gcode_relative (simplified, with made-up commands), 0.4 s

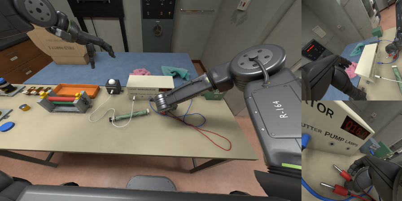R 508 -85 12, 5 3 -100, 77 -64 2, 21, tips 12 23 104, 20 56 105, 5 56 105, -8 34 56, -18 33 50. L 526 217 316, 4 -8 -100, -78 61 -8, 81, tips 13 10 103, 18 -89 104, 3 -90 105, -11 -90 102, -24 -88 86. Base. Camera 132 5 521, 66 3 -75, 4 -100 0

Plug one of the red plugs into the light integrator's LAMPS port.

T1 G91 G1 X-1.5 Y0.4 Z0.2 A-0.1 B0.0 C1.7 S9.8
T1 M100 (thumb) 0.3 4.9 -0.4
T1 M100 (index) 0.3 -6.4 0.4
T1 M100 (middle) 0.0 -6.5 -0.3
